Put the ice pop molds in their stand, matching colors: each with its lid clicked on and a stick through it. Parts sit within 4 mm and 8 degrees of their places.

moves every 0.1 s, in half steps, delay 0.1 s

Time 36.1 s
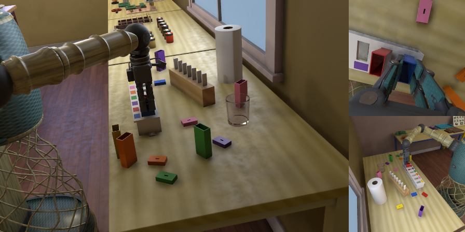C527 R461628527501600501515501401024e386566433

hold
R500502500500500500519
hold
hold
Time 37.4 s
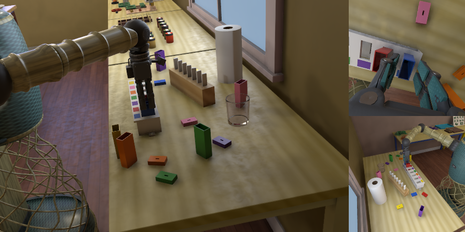C527 R461624527500600501514501401043e385564433

R485460479500526500500
R482474476498532500500
R481484472498536500500
R481486472500536500500
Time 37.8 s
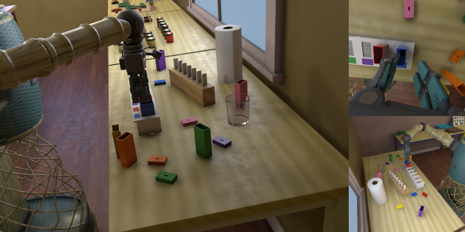C527 R458616522501600500493500400043e381562431

R479488472500534500500
R479490472500534500500
R479492472500536500500
R479494472499536502500e473512482
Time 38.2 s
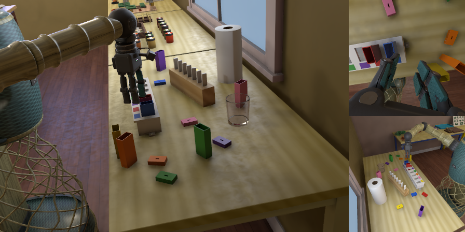C527 R453614514501600501463501407043e372562425

R479494472499534502500
R481496472500534500500
R479496474500534500500
R479496474498534500500
